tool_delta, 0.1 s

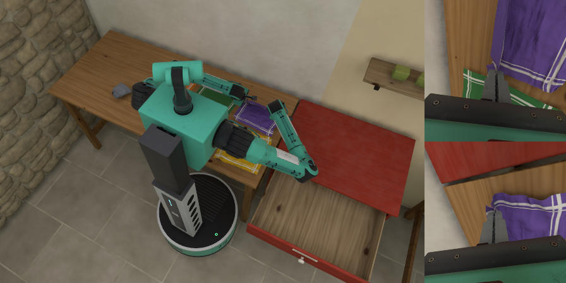R 341 1496 1090, 26 87 41, -46 49 -74, 1. L 145 1498 1205, 27 87 42, -45 50 -74, 2. Base. Camera 2385, -3 85 52, 100 4 0

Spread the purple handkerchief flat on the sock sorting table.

R500524497510500500499 L499524496510499500502
